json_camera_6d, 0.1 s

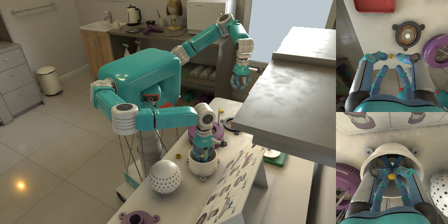R 149 187 999, 7 84 54, -99 13 -8, 12, tips 0 -11 123, 11 0 123, 0 14 124, -14 0 124. L 374 -133 1231, 6 84 54, 15 53 -84, 29, tips 0 21 123, 21 0 123, 0 -21 123, -21 0 123. Base. Camera 783, -6 -83 -55
{"right": {"position": [0.149, 0.187, 0.999], "rotation": [0.138, 0.533, -0.835, -0.988, 0.130, -0.081], "gripper": 0.012, "thumb": [0.000, -0.011, 0.123], "index": [0.011, 0.000, 0.123], "middle": [0.000, 0.014, 0.124], "ring": [-0.014, 0.000, 0.124]}, "left": {"position": [0.374, -0.133, 1.231], "rotation": [0.987, -0.130, 0.094, 0.150, 0.529, -0.835], "gripper": 0.029, "thumb": [0.000, 0.021, 0.123], "index": [0.021, 0.000, 0.123], "middle": [0.000, -0.021, 0.123], "ring": [-0.021, 0.000, 0.123]}, "base": [0.000, 0.000, 0.000]}

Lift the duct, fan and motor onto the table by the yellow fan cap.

{"right": {"position": [0.149, 0.186, 0.998], "rotation": [0.138, 0.533, -0.835, -0.988, 0.130, -0.081], "gripper": 0.001, "thumb": [-0.001, -0.002, 0.118], "index": [-0.004, 0.003, 0.115], "middle": [-0.003, -0.007, 0.111], "ring": [0.007, 0.003, 0.111]}, "left": {"position": [0.374, -0.133, 1.231], "rotation": [0.987, -0.130, 0.094, 0.149, 0.529, -0.835], "gripper": 0.029, "thumb": [0.000, 0.021, 0.123], "index": [0.021, 0.000, 0.123], "middle": [0.000, -0.020, 0.123], "ring": [-0.021, 0.000, 0.123]}, "base": [0.000, 0.000, 0.000]}
